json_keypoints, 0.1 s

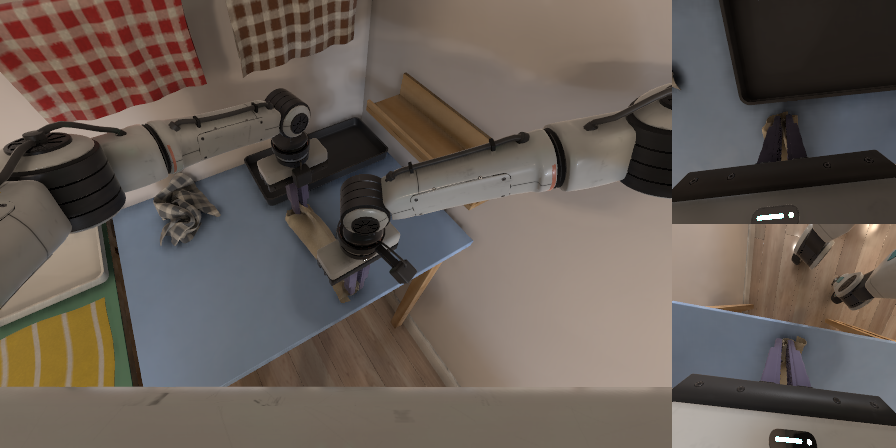R 373 -36 17, 0 0 -100, -53 85 0, 9. L 568 86 18, 3 2 -100, 53 -85 0, 9. Base. Head 0 56. Camera 141 0 575, 56 0 -83, 0 -100 0
{"right": {"points": [373.7, -36.0, 137.2, 381.1, -48.2, 17.1, 365.7, -23.3, 17.2]}, "left": {"points": [564.8, 83.5, 137.5, 576.1, 73.9, 17.6, 560.8, 98.1, 17.6]}, "base": [0.0, 0.0, 0.000], "head": [0.000, 0.976]}

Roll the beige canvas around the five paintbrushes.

{"right": {"points": [373.6, -36.0, 136.9, 383.4, -52.1, 16.9, 363.2, -19.5, 17.0]}, "left": {"points": [564.9, 83.5, 137.4, 578.5, 70.0, 17.5, 558.5, 101.9, 17.5]}, "base": [-0.2, 0.0, 0.000]}
